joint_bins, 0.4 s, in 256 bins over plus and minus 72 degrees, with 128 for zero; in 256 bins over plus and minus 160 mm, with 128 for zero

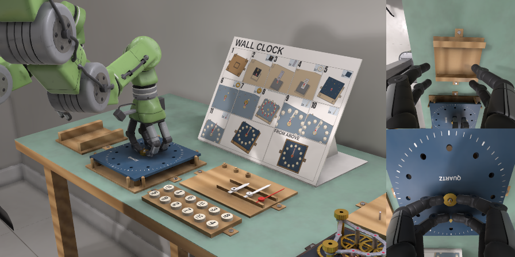R joints -32 11 20 64 142 116 83, 467 46 24, 0 0 -100, -1 100 0, 19, tips 18 -18 131, 18 17 132, -18 9 129, -18 -9 129. L joints 17 3 5 106 116 153 -81, 426 306 93, 0 0 -100, 100 0 0, 80, tips 18 48 147, 18 -48 147, -18 -48 146, -18 48 146. Torso joints 821. Base. Camera -297 -1075 588, 59 73 -35, 76 -64 -6

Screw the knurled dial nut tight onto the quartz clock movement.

130 126 124 137 126 132 205 9 128 128 128 128 128 128 128 130 129 128 127 128 128 128 128 128 128 128 128 162 128 128 128 128 128 128 128 128 128 128 128 128 128 128 128 128
